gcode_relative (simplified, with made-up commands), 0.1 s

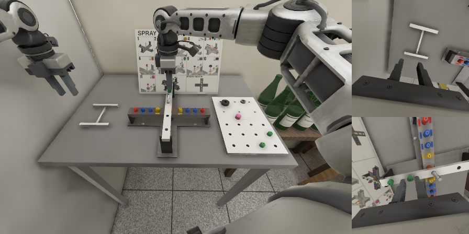R 553 -161 127, 0 0 -100, -94 35 0, 24. L 600 194 148, -1 0 -100, -35 -93 0, 36. Base. Head -20 46. Camera 116 -27 418, 65 -24 -72, -34 -94 0

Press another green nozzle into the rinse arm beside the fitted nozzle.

T1 G91 G1 X-17.9 Y-14.5 Z-2.7 A0.0 B0.0 C0.0 S33.6
